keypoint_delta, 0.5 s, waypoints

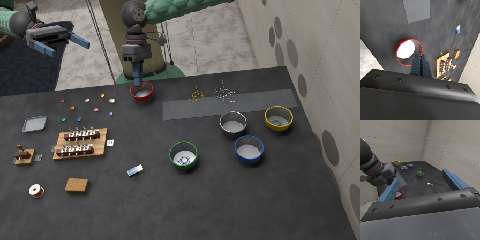R -375 484 670, 82 7 -57, -49 -41 -77, 110. L -210 648 681, -9 83 -55, -34 -54 -77, 3. Camera 1512, -9 78 61, 99 11 0

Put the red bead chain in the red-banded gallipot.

R500500500500499501500499501 L498542497497495494504506511
